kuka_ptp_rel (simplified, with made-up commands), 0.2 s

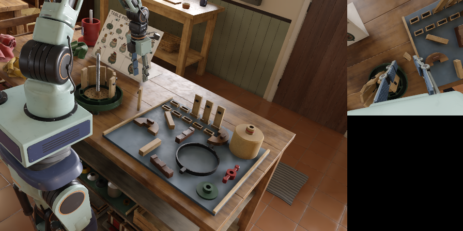R joints -30 35 -19 106 15 32 9, 540 118 190, 16 -1 -99, -12 -99 -1, 55. Torso joints 457. Base. Camera -375 -702 830, 69 45 -56, 63 -77 15

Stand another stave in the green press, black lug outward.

PTP_REL {A1 -9.29, A2 2.10, A3 -7.73, A4 0.35, A5 1.51, A6 -0.09, A7 17.88}
